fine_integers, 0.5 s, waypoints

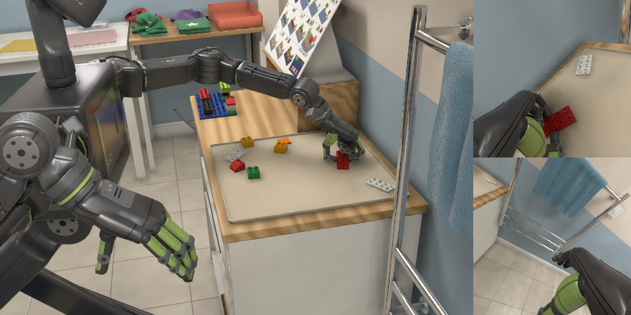R 241 -441 242, 0 0 -100, 100 0 0, 96, tips 15 -12 123, 21 106 124, 4 106 125, -13 107 122, -28 104 102. L 642 240 0, -1 -8 -100, -99 12 1, 15, tips 17 -25 107, 18 -67 108, 6 -44 67, -10 -40 59, -21 -39 53. Base. Camera 390 -976 679, -3 88 -47, 100 0 -6
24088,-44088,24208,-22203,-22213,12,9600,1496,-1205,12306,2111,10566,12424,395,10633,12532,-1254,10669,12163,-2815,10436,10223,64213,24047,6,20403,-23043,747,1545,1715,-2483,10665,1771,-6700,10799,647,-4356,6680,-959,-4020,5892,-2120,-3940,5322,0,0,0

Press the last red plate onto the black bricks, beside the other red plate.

24164,-44077,24197,-22210,-22220,26,9600,1492,-1200,12307,2112,10562,12425,393,10631,12533,-1256,10665,12164,-2816,10434,10224,64216,24033,1281,20419,-23026,716,52,1692,-2880,10522,1840,-6144,10647,649,-4458,6320,-1008,-4161,5655,-2120,-4040,5122,6,-2,-1
